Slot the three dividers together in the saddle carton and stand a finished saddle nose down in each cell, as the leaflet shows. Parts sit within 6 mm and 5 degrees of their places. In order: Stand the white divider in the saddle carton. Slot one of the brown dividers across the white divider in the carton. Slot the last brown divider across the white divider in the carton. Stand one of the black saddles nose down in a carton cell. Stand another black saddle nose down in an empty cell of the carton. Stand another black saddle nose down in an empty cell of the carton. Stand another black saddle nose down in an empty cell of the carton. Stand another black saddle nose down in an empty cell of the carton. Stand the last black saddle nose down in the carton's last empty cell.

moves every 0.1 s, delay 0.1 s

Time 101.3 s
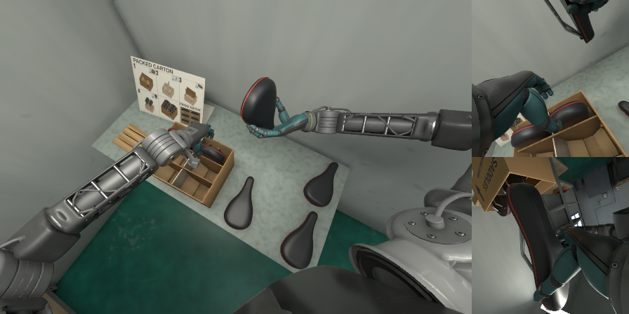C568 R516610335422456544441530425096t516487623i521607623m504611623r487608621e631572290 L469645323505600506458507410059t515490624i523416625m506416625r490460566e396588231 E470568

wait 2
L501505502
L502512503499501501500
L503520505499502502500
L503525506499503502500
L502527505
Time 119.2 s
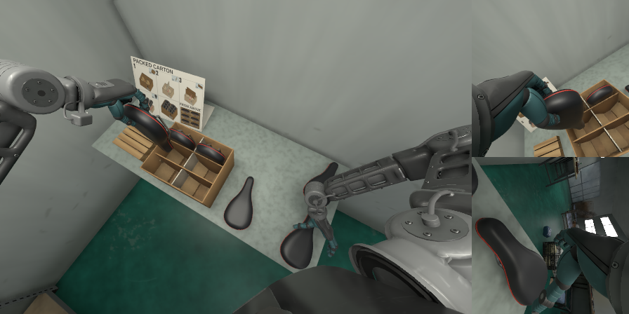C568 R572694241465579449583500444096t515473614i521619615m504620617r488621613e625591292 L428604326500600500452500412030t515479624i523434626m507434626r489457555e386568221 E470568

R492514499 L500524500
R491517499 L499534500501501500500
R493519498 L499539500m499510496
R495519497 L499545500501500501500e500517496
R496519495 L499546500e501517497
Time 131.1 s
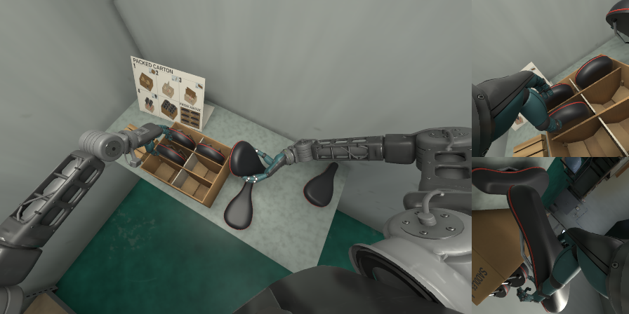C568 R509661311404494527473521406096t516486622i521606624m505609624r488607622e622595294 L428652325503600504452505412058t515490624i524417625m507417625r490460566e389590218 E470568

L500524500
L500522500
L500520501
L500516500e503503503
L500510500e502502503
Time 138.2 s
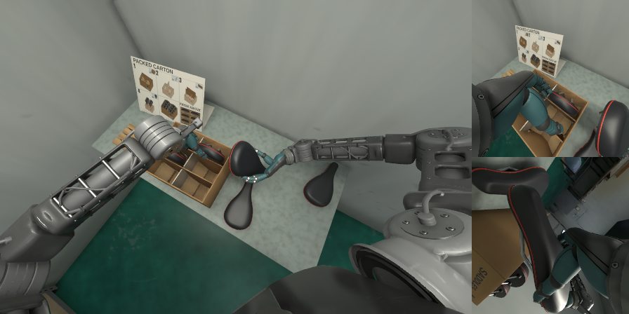C568 R509661311404494527473521406096t516486622i521606624m504609624r488607622e622595294 L469632314542590490553466422073t515497624i524409626m506409625r490460566e398586233 E470568

L521492494493482494500e511498513
L521492494494483495500
L522493494494483495500
L522493494493483494500
L520493495493483495500
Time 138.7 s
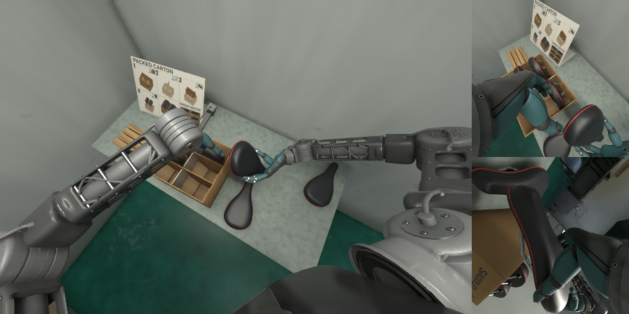C568 R509661311404494527473521406096t516486622i521606624m504609624r488607622e622594294 L480628311554584495570452448073t515497624i523409626m506409625r490460566e405586240 E470568

Rt495533502i499472505r501488502 L519494495494484495500
L515495496496488496500
L509497497497493498500
L504498499498497499500
hold
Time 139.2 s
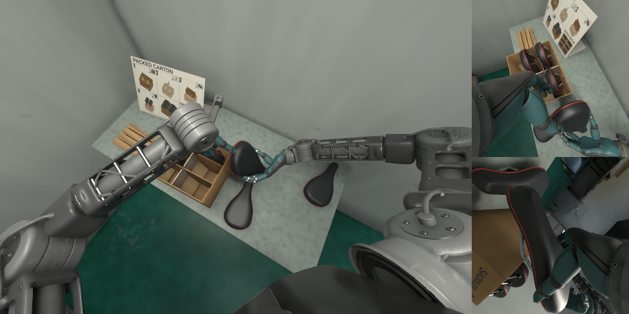C568 R509661311404494527473521406096t516486622i522606624m504609624r488606622e622594294 L487626310559581499576445465073t515497624i524409626m506409625r490460566e409588243 E470568

L500500500
L500500500500500500500
Lt500495500i500504500m500505500
L502503502
L505507503498501500500m500505500
L510513505497502500500t500496500i500504500m500505500
L513518507496503500500t500496500i500504500m500505500
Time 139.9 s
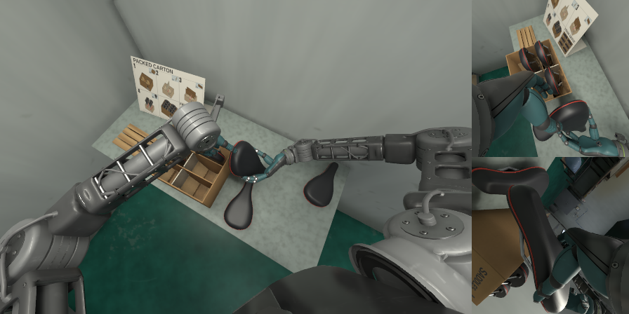C568 R509661310404494527473521406096t516486622i522606624m504609624r488606622e622594294 L489627310559581497575444466064t515493624i523413626m506414626r490460566e412589245 E470568

L515521506497503500500t500496500i500504500m500505500
L515521503498502500500t500496500i500504500m500505500e513504507
L514520501t500496500i500504500m500505500
L513518500t500496500i500504500m500505500
L511515499t500496500i500505500m500505500
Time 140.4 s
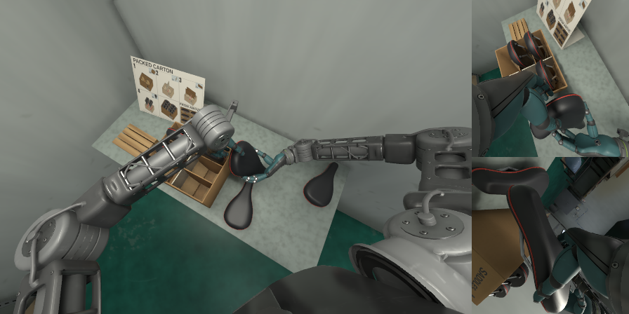C568 R509661311404494527473521406096t516486622i522606624m504609624r488606622e622595294 L496638312559581492574443466051t515487624i523419626m506422626r490460566e418592248 E470568

L507510499t500496500i500505500m500505500
L503505499t500496500i500505500m500505500
L501502500t500496500i500506500m500506500
L501501500t500496500i500506500m500506500
L501501500t500496500i500506500m500503500
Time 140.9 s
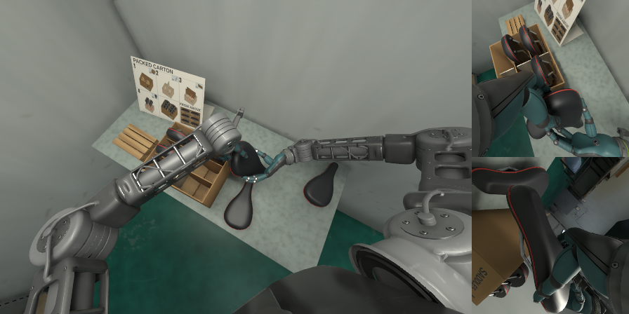C568 R509661310404494527473521406096t516486622i522606624m504609624r488606622e622595294 L499642312559581492574443466037t515481625i523427626m506430626r490460566e420594248 E470568

L502501500t500495500i500506500m500500499
L502501500t500500499i500506500
L501501500t501493499i500504499m500505499
R499499500 Lt502478494i499512496m500513496r500499498
Rt494532502i497473505m501486501r502488503 Lt504463487i498518493m499518493r500500497
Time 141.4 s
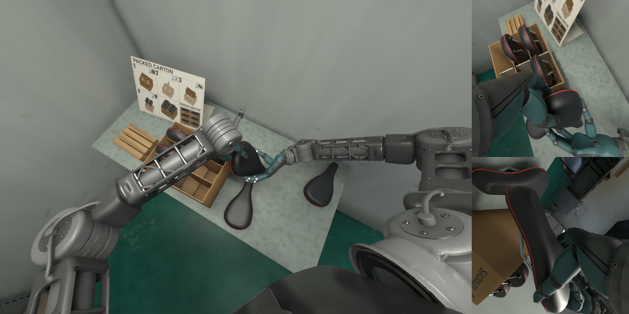C568 R509661310404494527473521406096t516486622i522606624m504609624r488606622e622595294 L499643311559581492574443466031t515478624i524432626m506432625r490460566e420594248 E470568

Lt504460484i497520493m499519492
Rt495524503i498479505m501490501r501491502 Lt504460484i497520493m499520492r500500497
R500500500t499508502i499493502m500496500r500497501 Lr500500497
R501499500t500499500i500500499m500501500r500501499
R505498498t500497499i500502498m500503498r500503498 Lr500500497
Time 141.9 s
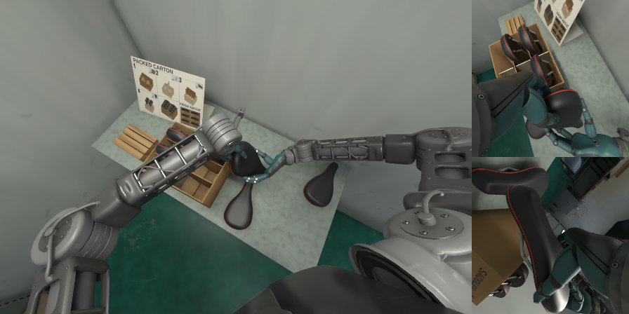C568 R509661310404494527473520406096t516484622i522607623m505610624r488608622e622595294 L499643311559581492574443466029t515477624i523433625m505433625r490460561e420594248 E470568

R511495496t500496499i500505497m500505497r500504497
R522492491t499489494i499514491m499510491r500511492 L498496500501503501500
R532490488500500499500t499489492m499510493r500509494 L496490500502506502500m500520491r500499498
R536492486500499498500t501493495i500507496m499506496r500509495 L492482500504510503500
R535496487501497495500t500498498m500501500 L489476500505513503500
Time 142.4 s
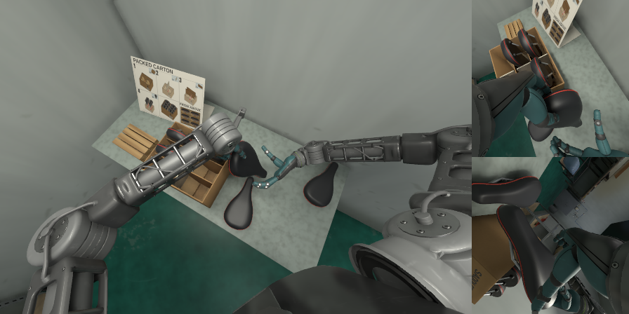C568 R522657305404495527473521406096t516472615i521621615m504621616r488619614e629584291 L498639311555583490573446458029t515477624i523433625m506433625r490459558e418592248 E470568

R531505490502494492500t498500499i500499501 L487472500505516503500r500499498
R529513493502492488500t499501499 L486471500506518504500
R526519494502490486500 L487471500506518504500
R525521494502490485500 L486472500506518504500r499499500e485481495
R525520495503490484500 L487475499506518504500e484482493
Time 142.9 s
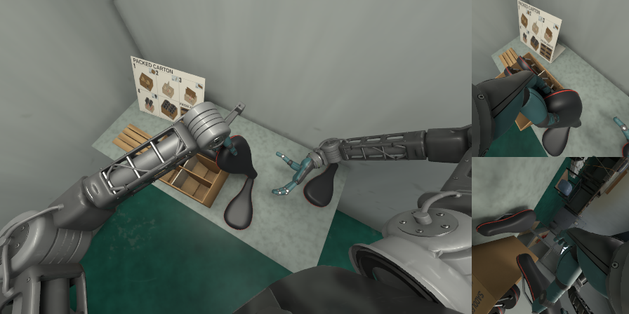C568 R537664300402515512492528404096t515474615i521620616m504620617r488621613e632577289 L490625311545588483559457431029t515477624i523433625m506433625r490458556e411583246 E470568

R527520496503489484500 L486477499506517504500
R529519497502489484500 L487478499506517504500
R530518497502490484500 L487478499506518504500
R530517498503490484500 L487479499506518504500
R530517498503489484500 L486480499506517504500
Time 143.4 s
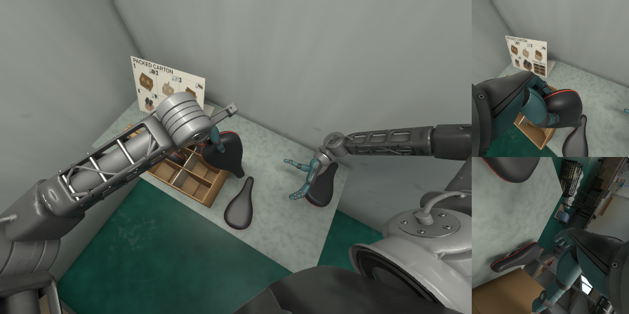C568 R553676298410543495519531407096t515474615i521620616m504620617r488621613e632574288 L483614310532593481536470411029t515477624i523433625m506433625r489457556e404576242 E470568

R531516499503489484500 L486482499506517504500
R532515500503490484500 L486484499506518504500
R534514501503490484500 L487485499506518504500
R534513502502490484500 L487486499506517504500e489492489
R534512503502490484500 L487487498506517504500e489494488
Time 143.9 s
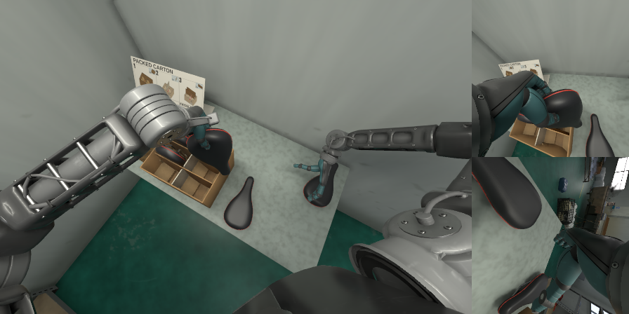C568 R571684297428567482545526415096t515474615i521620616m504620617r488621613e632573288 L475606310519597484507483402029t515477624i523433625m506433625r489457556e398572236 E470568

R534512503503489484500 L487488498506518504500e488494487
R535511503503489484500 L487490498506518504500
R534509503503490484500 L486491498506517504500
R535506505503490484500 L486491498506517504500
R535506506502490484500 L486494498506518504500
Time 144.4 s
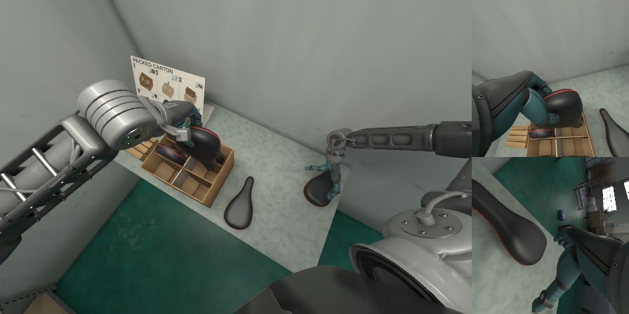C569 R596693299455585474568514428096t515474615i521620616m504620617r488621613e637577289 L473604307507599492477493403029t515477624i523433625m506433625r489457556e398574227 E470568

R533505506502490484500 L487495498506517504500
R530505506502491486500 L488495498505515504500
R523504504502493489500 L491496499504512503500
R516502503502495493500 L494497500503508502500
R508501501501498496500 L497498500
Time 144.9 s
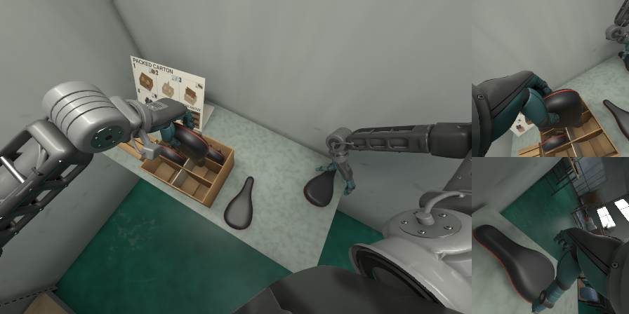C569 R610696301478594473579501439096t515474615i521620616m504620617r488621613e637579290 L467603307500600500454500411029t515477624i523433625m506433625r489457556e394575222 E470568

L499498500500501500500
R499500500500500500500
L500499500t506461484
hold
hold
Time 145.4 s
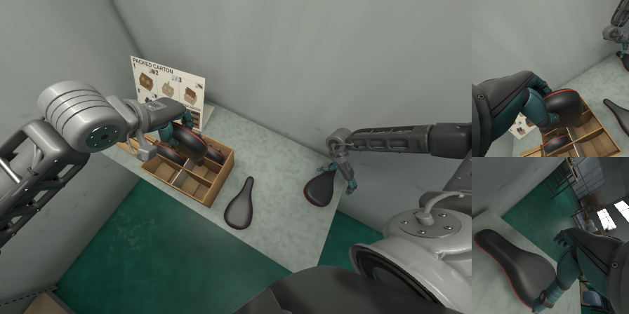C569 R611696302479594473579500439096t515474615i521620616m504620617r488621613e637579290 L467603307500600500453500412029t516477624i523433625m506433625r489457556e394575222 E470568

L499506500t503466488i498517495m499517492
L499511500t502470490i499515496m499515493
L499510499t502473492i499513496m499514494
L500504500501500500500t502475493i499512497m499513495
Lt501477494i498511497m500512495
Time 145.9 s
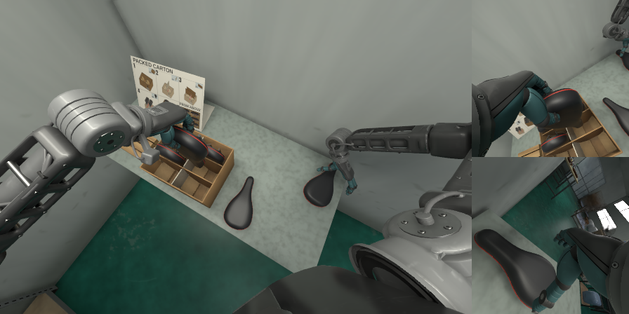C569 R611696302479594473579500439096t515474615i521620616m504620617r488621613e637579290 L466606307500600500453500412030t516478624i524433625m506433625r489457556e394577221 E470568

Lt501478494
L500499500t501479494i499510497m500511495
Lt501479495m499510496
R500501500 L500500500t501480495i499509498
R499504500 L499503500
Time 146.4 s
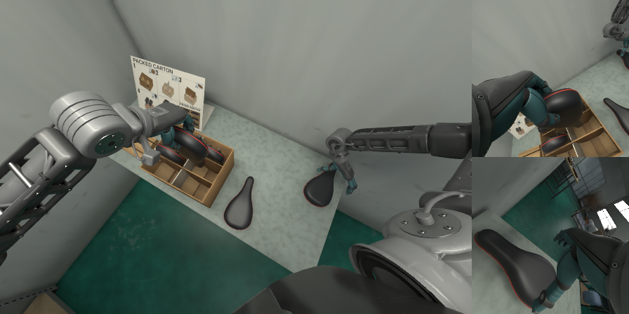C569 R611696302479594473579500439096t515474615i521620616m504620617r488621613e637579290 L466607307500600500453500412030t516478624i524433625m506433625r489457556e394577221 E470568

R497508501 L499508499
R494514501 L499517499500501501500t500480495
R493520500500499500500 L499525499
R494523499 L499533500501501501500e499513494
R495524499 L499539500e500513495
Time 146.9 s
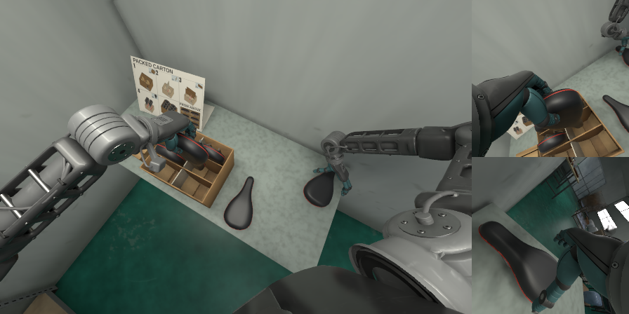C569 R608704302479594472580500440096t515474615i521620616m504620617r488621613e634587291 L466617306499600501452500412030t516478624i524433626m506433625r489457556e394582219 E470568

R496524498 L500544500
R497523497 L499546500
R498522497 L499547500
R498521498e491515503 L500547501
R498515499e493509503 L500545500
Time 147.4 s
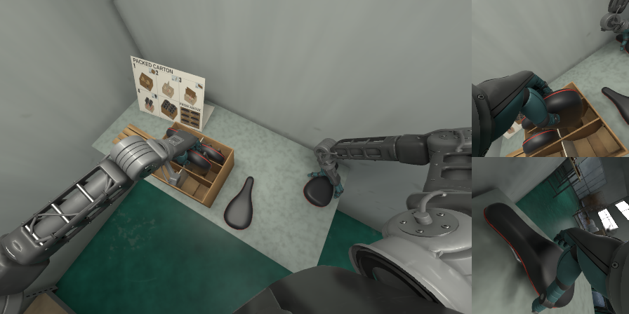C568 R602714300479594473579500439096t515474615i521620616m504620617r488621613e624593292 L461641308499600501451500413030t516478624i524433626m506433625r489457556e389589219 E470568

R499508500 L500542500
R500504500 L500536500
R500503500 L500529500
L500518501
L500510501
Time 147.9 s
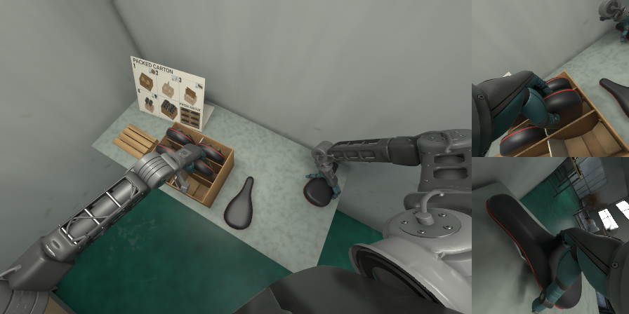C568 R602716300479594473579500439096t515474615i521620616m504620617r488621613e623595292 L461657308499600501451500413030t516478624i524433626m506433625r489457556e391597217 E470568

L500504500
L500502500
hold
hold
hold
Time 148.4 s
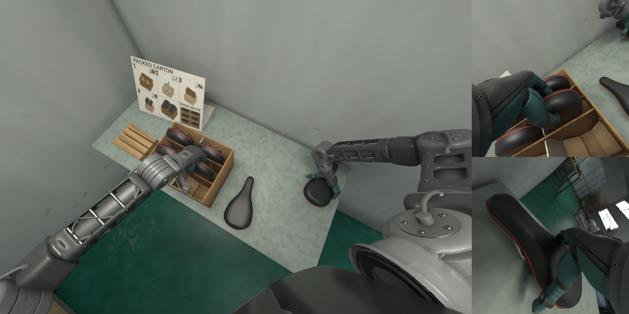C568 R602716300479594473579500439096t515474615i521620616m504620617r488621613e623595292 L461658308499600501451500413030t516478624i524433626m506433625r489457556e392598217 E470568

Lt500481495m500510496
Rt500502502i500494504m500494504r500493505
Rt500512508i500488508m500488508r500487508 L500501499
Ri500487508m500498501r500489506 L500504498501501499500
Ri500486506m500503497r500501498 L500507497502501498500
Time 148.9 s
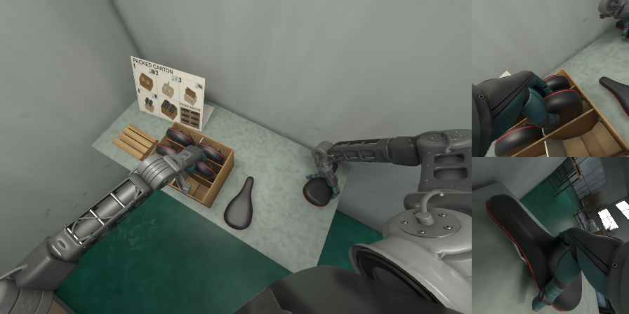C568 R602716300479594473579499439096t515479619i521614621m504614622r487614619e623595292 L461659307500600501451501413030t515478624i524433626m506433625r489457556e392598217 E470568

Rt500509502i500486505m500491503r500497501 L499508497
Rt501525506i499478507m500484507 L499508498501501499500
Rt501541506i499473507m500479507r500495502 L500506500e500500500
Rt501543504i499471506m500484503r500494502 Le500498501
Rm500488501r500494502 L499499500
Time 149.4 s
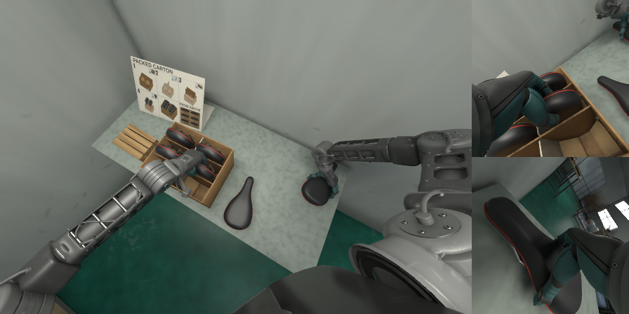C568 R602715300480594473579499439096t515482620i521606624m504607625r488609619e623594292 L461663307501600503450503414030t515478624i524433626m506433625r489457556e391600215 E470568

Ri499474505r500497501
Rt502543505r500497501
hold
L500498500
L500496500500499500500
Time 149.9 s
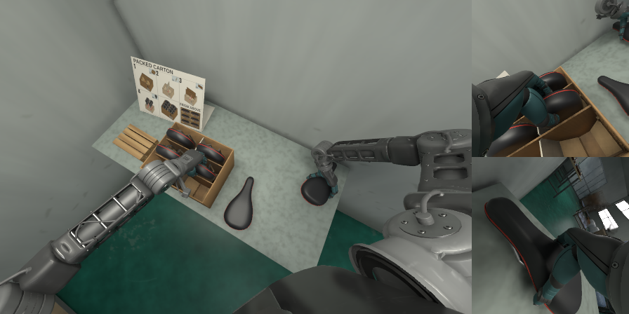C568 R601716300480594473579500439096t515483620i521606624m504607625r487609620e623595292 L461663307501600503450503414030t515478624i524433626m506433625r489457556e392600215 E470568

L500496500500498500500
Ri499475505r500495502 L500497500
L500499500501498499500
L500500500
Rt499541503m501485502r501492502 L499501499
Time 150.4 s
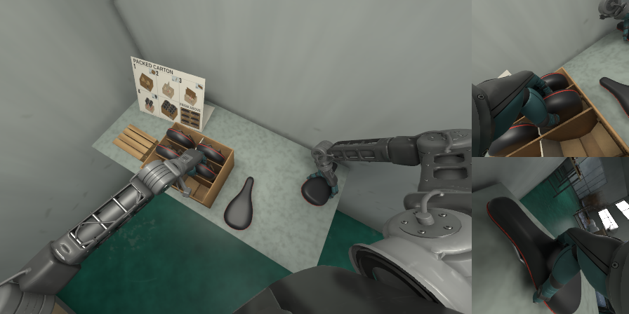C568 R601716300479594473579500439096t516485622i520608623m503610624r487611620e623595292 L461662307502600504452505412030t515478624i524433626m506433625r489457556e392600215 E470568

L499501499
Ri500472506r502490503
hold
hold
Rt498539502
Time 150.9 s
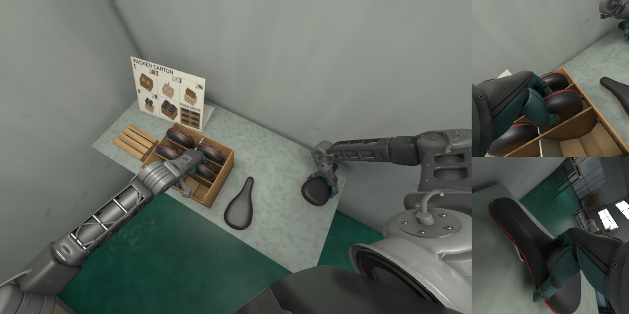C568 R601715300480594473579499439096t516486622i521609623m503610624r487610620e623595292 L461663307502600504452505412030t515478624i524433626m506433625r489457556e392600214 E470568

hold
hold
Rt497539502r502489503
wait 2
L500501499t500490498i499505499m500505498
R501502498 Lt501500500i500501500m500501500
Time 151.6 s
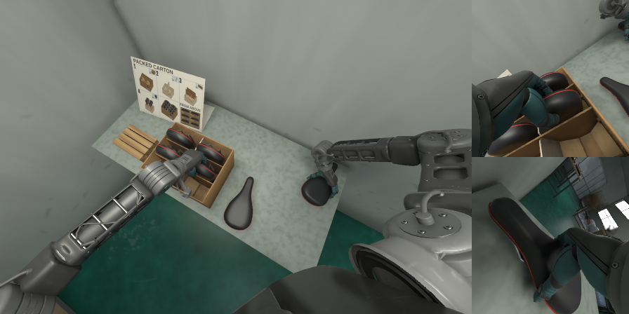C568 R601715300480594473579499439096t516486622i521609623m503610624r487611620e623595292 L461663307502600504452505412030t515478624i524433626m506433625r489457556e392601214 E470568

R500496499t497538502m502484502r501488503 L500501499t500502500i500498500m500498500
R500487500 Lt500504500i500496500m500496500
R500475502 Lt500509500i500487500m500488500r500501502
R500467502 L500498500t500513500i500485500m500485500r500501505
R495463502500502502500r501487503 L500494500t500509500m500489500
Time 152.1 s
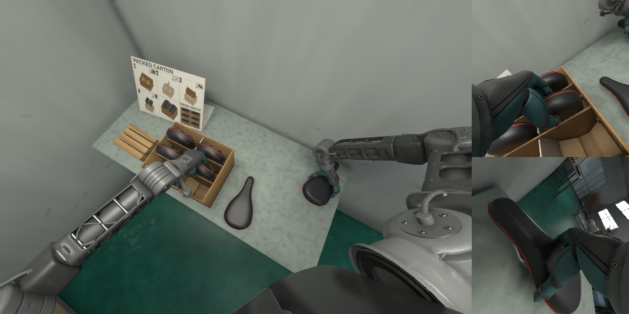C568 R601708301479594473579500439096t516486622i522609623m505610624r487611620e627588292 L461663307502600504452505412046t515485624i524424626m506425625r489458557e392600214 E470568

R487464503500504504500 L500488500t500502500i500495500r501501506
R474469507500506508500 L500478501r501501505
R464474509500508512500 L499470501
R457477510501510515500 L496469505r500501502
R455479511501511516500 L493474511
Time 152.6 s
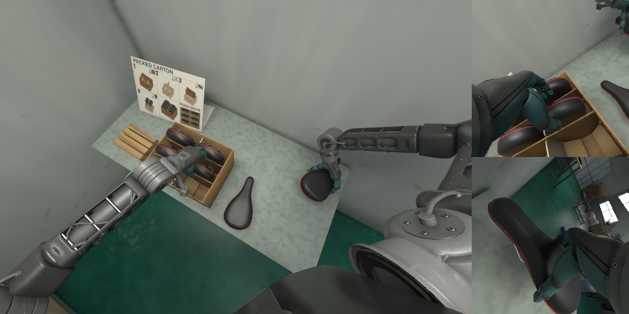C568 R586691304461589478570513429096t516486622i522609623m505610624r487611620e630578291 L460651307502600504452505412058t515490624i524416626m506417625r490459565e390596215 E470568

R454479513501511516500 L488484519i500501499r500500501
R453478513500511516500i498472506r502486504 L482491526e502489513
R455476513501511516500 L479497529
R456475514501511516500 L478498531
R457473515501511515500t497537502m500485501r501484504 L479499532500500500500
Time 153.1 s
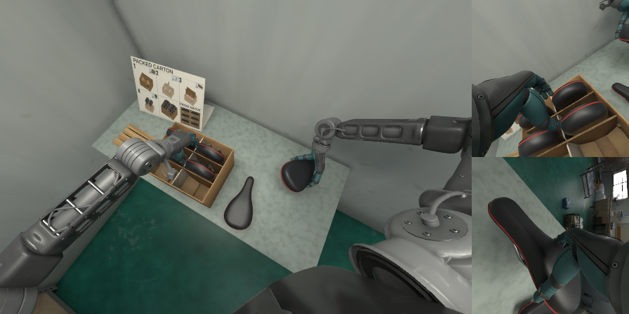C568 R563680310436576489550530419096t516486622i522609623m505610624r488610620e630576291 L452646319502600504452504412058t515490625i524417625m506417625r490460566e391591221 E470568

R457473516501511515500 L478499532
R457473516501511515500 L478499531
R458473516501511515500 L478499531
R459471517501510515500 L479499530
R460470518501510515500 L481499527
